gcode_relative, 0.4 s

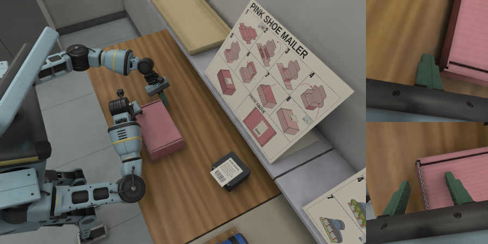R 504 45 908, 24 36 -90, 96 2 27, 61. L 680 77 864, 17 -63 -76, -98 -7 -16, 0. Base. Camera 404 -672 1905, 24 49 -84, 90 -45 0

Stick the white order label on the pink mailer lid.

T1 G91 G1 X1.7 Y-5.5 Z56.4 A0.1 B-0.1 C0.5 S57.9
T2 G91 G1 X8.0 Y19.3 Z55.6
